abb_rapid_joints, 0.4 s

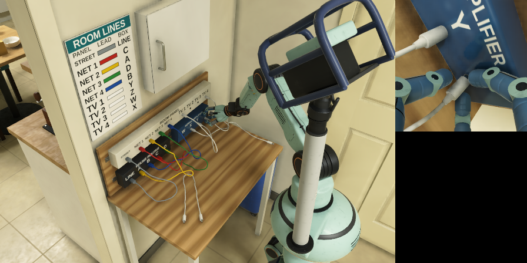R joints 32 54 90 115 36 -82, 646 -273 75, 79 9 -61, 40 -83 39, 21, tips 0 -19 146, 15 9 146, -15 11 146. Torso joints 300. Base. Camera -186 913 1200, 46 -61 -64, -80 -60 -1
MoveAbsJ [32.0,54.3,90.0,114.7,35.6,-82.1], vmax, fine, tool0;
g_MoveTo 21.3;
Set_thumb [0.0,-19.2,146.4];
Set_index [15.3,8.7,145.7];
Set_middle [-15.5,11.3,146.5];
Set_torso [300.3];
Set_base [0.0,0.0,0.0];

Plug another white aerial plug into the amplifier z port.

MoveAbsJ [32.1,55.3,95.4,131.4,42.4,-95.8], vmax, fine, tool0;
g_MoveTo 24.9;
Set_thumb [0.0,-20.6,147.0];
Set_index [17.3,10.0,146.2];
Set_middle [-18.6,8.5,146.6];
Set_base [0.1,0.0,0.0];
